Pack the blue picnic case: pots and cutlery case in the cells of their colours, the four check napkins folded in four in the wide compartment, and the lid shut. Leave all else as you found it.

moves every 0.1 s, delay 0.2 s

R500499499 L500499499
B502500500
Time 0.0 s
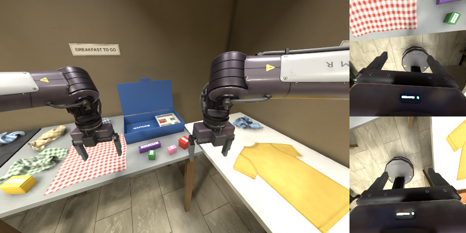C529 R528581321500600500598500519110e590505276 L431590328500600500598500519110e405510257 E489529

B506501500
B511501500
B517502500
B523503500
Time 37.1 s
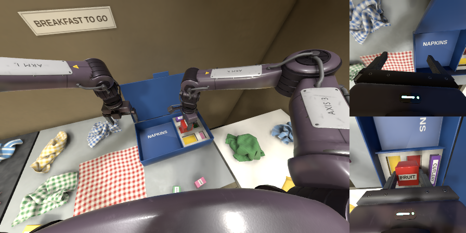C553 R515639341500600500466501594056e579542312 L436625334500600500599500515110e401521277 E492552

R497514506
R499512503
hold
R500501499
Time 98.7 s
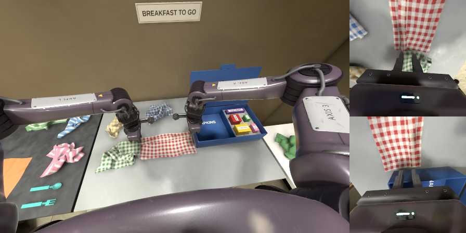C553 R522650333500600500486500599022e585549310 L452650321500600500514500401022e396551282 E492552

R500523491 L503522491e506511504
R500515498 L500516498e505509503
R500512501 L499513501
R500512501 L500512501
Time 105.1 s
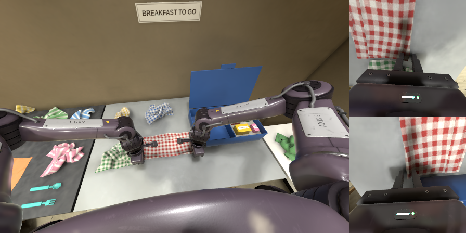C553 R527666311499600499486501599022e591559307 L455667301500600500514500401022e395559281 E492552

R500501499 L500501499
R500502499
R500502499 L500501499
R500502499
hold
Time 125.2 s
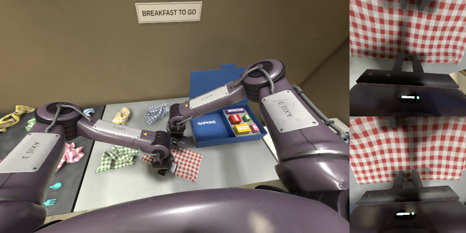C553 R500666316496599490406500535024e560550316 L490666289504599510594500465024e421568294 E492552

R500501499 L500501499
R500502499
R500502499 L500502499
R500502499 L500502500
R500502499 L500502499
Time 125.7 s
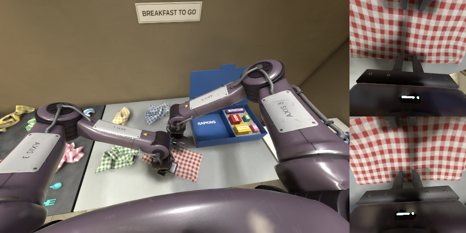C553 R500667316496599490407500536024e560550316 L490667289504599510594500465024e421568294 E492552

R500501499 L500502499
R500501499
hold
hold
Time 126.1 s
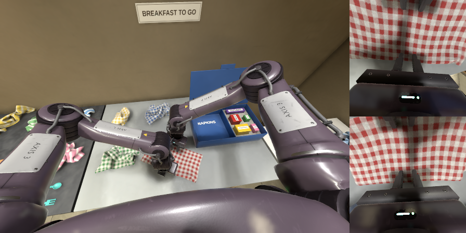C553 R500668316496599490407500536024e560551316 L490668289504599510594500465024e421569294 E492552

hold
R500501499500500500497 L500500499500500500497
R500502499 L500501499
hold
L500502500500500500497
R500502499500500500497
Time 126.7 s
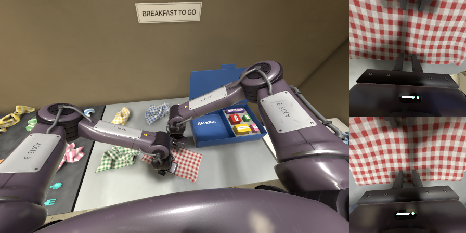C552 R500668316496599490407500536022e560551317 L490668290504599510594500465021e421569294 E492552

L500501499500500500497
R500502499500500500497
L500502499500500500497
R500502498500500500497
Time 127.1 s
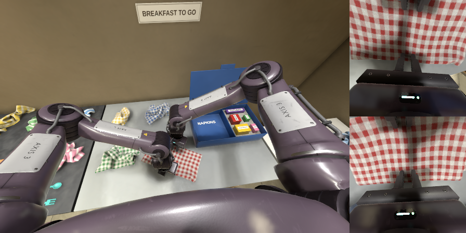C552 R500668316496599490407500536017e560551317 L490668290504599510594500465017e421569294 E492552

L499501499500500500497
R500502499500500500497
L499502500501500500497
R500502498500500500497
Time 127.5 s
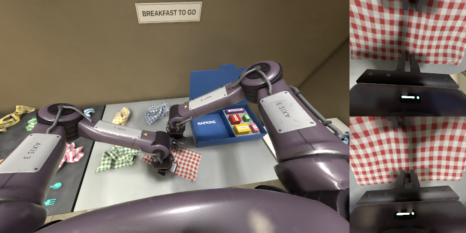C552 R500668316496599491407500536013e560551317 L490668290504599509594500465012e421569294 E492552

L500502499500500500497
R501502499499500500497
L500502499500500500497
R501502499500500500497
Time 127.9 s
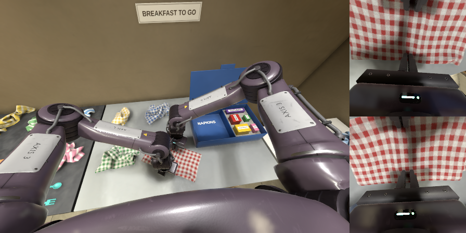C552 R500668316496599491407500536006e560551317 L490668290504599510594500465003e421569294 E492552

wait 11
R500503498
hold
R501502499
hold
hold
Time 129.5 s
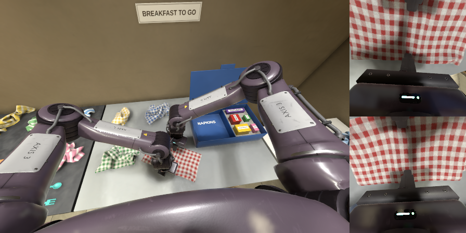C552 R500668316496599490407500536000e560551317 L490668290504599510594500465000e421569294 E492552

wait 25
R501496500 L499496499499500501500
R501491501501500499500 L499491500498501501500
R500492501 L500492500
hold
hold
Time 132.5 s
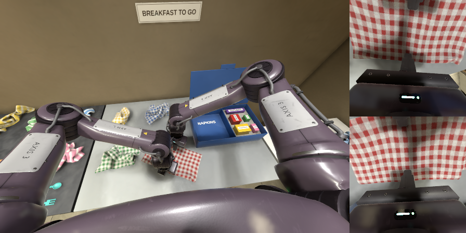C553 R500666316497600491407500536000e560550316 L490666290503600508593500464000e421568294 E492552

hold
R502499502503500500536 L501499499498500501536
R503498504505500499500 L501497499496499502500
R503497504506500498500 L501496500495499502500
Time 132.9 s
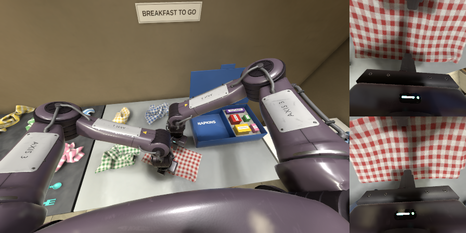C553 R500665316497600491407500536000e560549316 L490665290503600508593500464000e421568294 E492552

R502497503506500498500e498503500 L501497499495500502500
R501498502 L500498499
L500499499499500500500
L500500499
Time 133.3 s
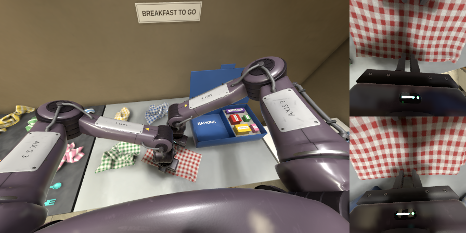C553 R501664318499600500407499536029e560549316 L490664290500600501594500465019e423567295 E492552

hold
R500502499 L499503499
R500506499e499510500 L499506499
R500507499e499511500 L500507499
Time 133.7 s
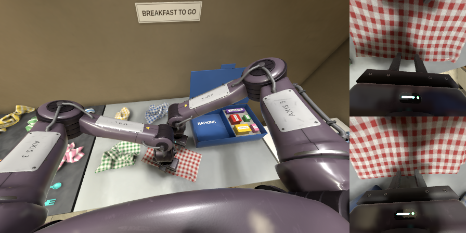C553 R501664319499600500407499536036e560549316 L490664290500600500594500465036e423567295 E492552

R500506499e498508501 L500507499
R500503499
hold
hold
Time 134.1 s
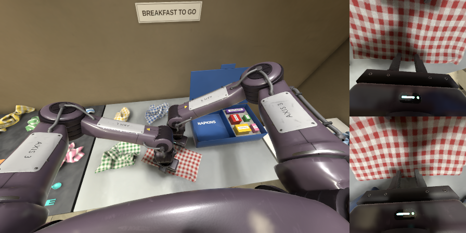C553 R501667319499600500407499536036e560552316 L490667290500600500594500465036e423569294 E492552

hold
R500500499 L500500500
R500501499 L500501500
R500502499 L500501499
R500503499 L500502499
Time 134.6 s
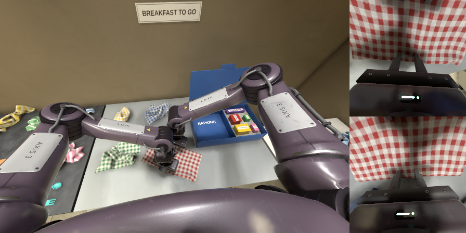C553 R501667319499600500407499536036e560552316 L490667290500600500594500465036e423569294 E492552

R500503499 L500502499
L500502499
L500503499
R500503499500500500500
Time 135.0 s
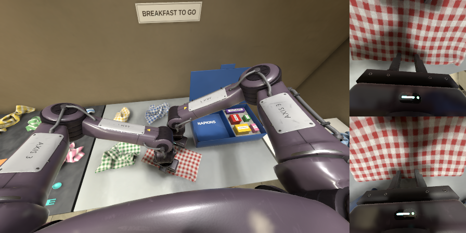C552 R501668319500600500407499536036e560553317 L490668290500600500594500465036e423569295 E492552

hold
hold
R500503499500500500497 L500503499500500500497
L500502499
hold
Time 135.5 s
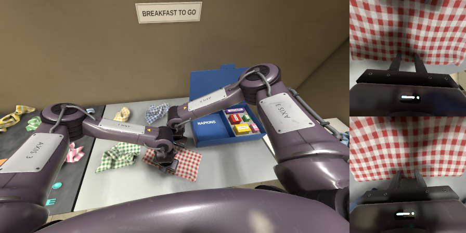C552 R501668319500600500407500536036e560553317 L490668290500600500594500465036e423569295 E492552

R500502499
R500502499500500500497 L500503499
L500503499500500500497
R501503499500500500497
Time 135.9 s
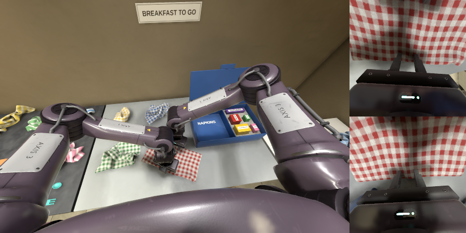C552 R501668319500600500407500536031e560553317 L490668290500600500593500465034e423569295 E492552

L499502499500500500497
R501503499500500500497
L500503499500500500497
R500503499500500500497
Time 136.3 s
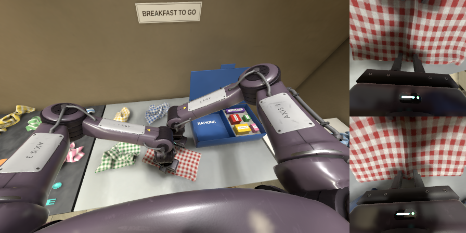C552 R501668319500600501407500536027e560553317 L490668290500600500593500464029e423569295 E492552

L499503499500500500497
R501503499500500500497
L499503499500500500497
R500503499499500500497
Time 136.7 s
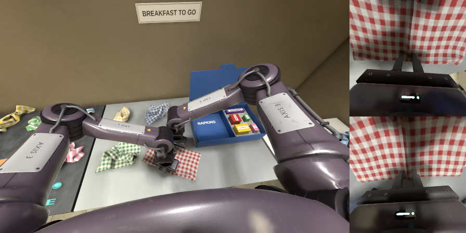C552 R501668319500600501407500536022e559553317 L490668290500600501593500464024e423569295 E492552

L500503499499500500497
R501503499500500500497
L500503499500500500497
R501503499500500500497
